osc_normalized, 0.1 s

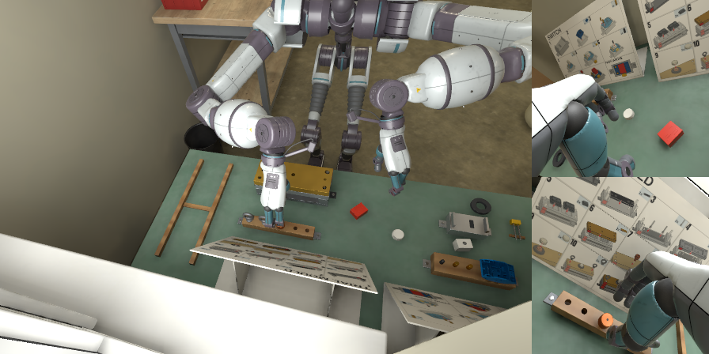R 848 -76 110, -1 0 -100, 100 0 -1, 42, tips 21 26 154, 33 88 155, 9 89 155. L 695 213 139, 0 0 -100, -85 -52 0, 41, tips 22 -16 146, 22 -100 148, 8 -54 93. Base. Camera 1256 88 925, -52 -24 -82, -26 96 -11

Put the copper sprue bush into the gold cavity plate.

[0.005, 0.002, -0.046, 0.000, 0.000, 0.000, 0.39, 0.000, 0.017, -0.003, 0.000, -0.013, -0.006, 0.000, -0.012, -0.006, 0.000, 0.000, 0.000, 0.000, 0.000, 0.000, 0.31, 0.000, 0.000, 0.000, 0.000, 0.000, 0.000, 0.000, 0.000, 0.000, 0.000, 0.000, 0.000]
